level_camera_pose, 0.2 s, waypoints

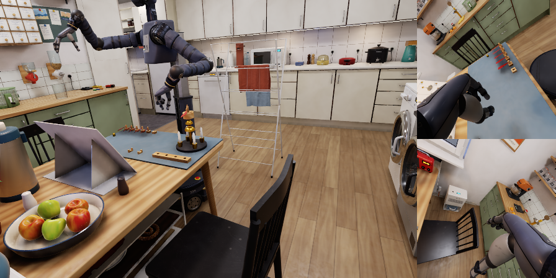R -884 -43 1625, 0 100 0, -85 0 -52, 96, tips 15 -12 123, 21 106 124, 4 106 125, -13 107 122, -28 104 102. L -273 309 1370, 0 100 -2, 95 -1 -30, 7, tips 15 -32 125, 16 -62 125, 6 -44 74, -10 -41 66, -21 -39 60. Base. Camera 1270, -3 35 93, 100 7 0
R279489656500600500415500448096t500500500i500500500m500500500r500500500l500500500 L432577592500600498595499470007t500500500i500500500m500500500r500500500l500500500 B500500500

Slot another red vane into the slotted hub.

R279489656500600500414500449096 L415587609500600499594500466006r500500499 B500500501
